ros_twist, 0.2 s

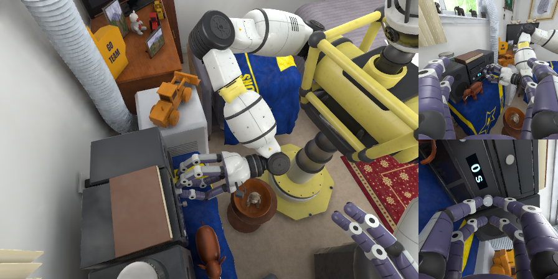R 771 -38 107, 97 -25 -7, -2 -35 94, 23, tips 29 -25 234, 29 24 234, -29 14 231, -29 -15 231. L 587 329 352, 42 -90 -7, -90 -42 -7, 202, tips 29 117 235, 29 -117 234, -29 -117 234, -29 117 234. Camera 779 228 832, -20 -46 -87, -90 44 -2

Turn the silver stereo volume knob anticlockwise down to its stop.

right_twist: {linear: {x: 0.001, y: -0.004, z: 0.021}, angular: {x: -0.70, y: 0.10, z: 0.01}}
right_gripper: {position: 0.008}
right_thumb: {thumb_x: 0.000, thumb_y: 0.000, thumb_z: 0.000}
right_index: {index_x: 0.000, index_y: 0.000, index_z: 0.000}
right_middle: {middle_x: 0.000, middle_y: 0.000, middle_z: 0.000}
right_ring: {ring_x: 0.000, ring_y: 0.000, ring_z: 0.000}
left_twist: {linear: {x: 0.000, y: 0.000, z: 0.000}, angular: {x: 0.00, y: 0.00, z: 0.00}}
left_gripper: {position: 0.202}
left_thumb: {thumb_x: 0.000, thumb_y: 0.000, thumb_z: 0.000}
left_index: {index_x: 0.000, index_y: 0.000, index_z: 0.000}
left_middle: {middle_x: 0.000, middle_y: 0.000, middle_z: 0.000}
left_ring: {ring_x: 0.000, ring_y: 0.000, ring_z: 0.000}
